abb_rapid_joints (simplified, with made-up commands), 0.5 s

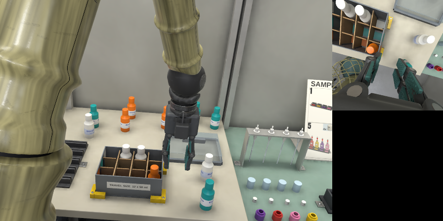R joints 164 19 -46 127 0 -28 -27, 407 -607 143, 1 0 -100, -38 -93 -1, 42. Torso joints 592. Camera -192 -316 639, 81 -34 -47, -35 -93 7
MoveAbsJ [163.6,18.5,-46.2,126.8,-0.1,-28.5,-26.7], v10, fine, tool0;
g_MoveTo 41.6;
Set_torso [592.3];

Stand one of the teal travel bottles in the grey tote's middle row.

MoveAbsJ [165.0,22.3,-55.1,123.9,0.6,-29.2,-35.9], v200, fine, tool0;
Set_torso [591.2];
